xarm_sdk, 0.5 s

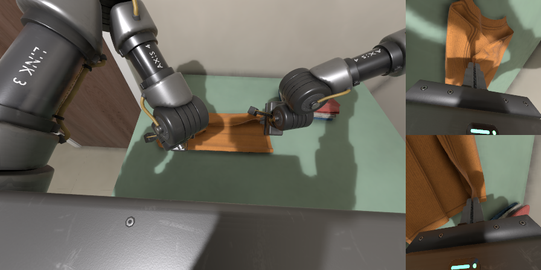R 497 -221 31, 54 0 -84, 84 0 54, 3. L 411 87 44, 50 0 -87, 87 0 50, 3. Base. Camera 118 3 529, 51 3 -86, 5 -100 0
right.set_servo_cartesian([496.6, -220.8, 30.9, 147.0, 0.3, 90.1])
right.set_gripper_position(20)
left.set_servo_cartesian([410.9, 86.5, 43.8, 150.0, -0.1, 89.8])
left.set_gripper_position(19)
base.move(0.0, 0.0, 0.0)

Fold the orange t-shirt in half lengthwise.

right.set_servo_cartesian([496.8, -220.8, 27.8, 147.0, 0.3, 90.0])
right.set_gripper_position(0)
left.set_servo_cartesian([410.9, 86.4, 34.2, 150.0, -0.1, 89.8])
left.set_gripper_position(0)
base.move(-0.1, 0.0, 0.0)
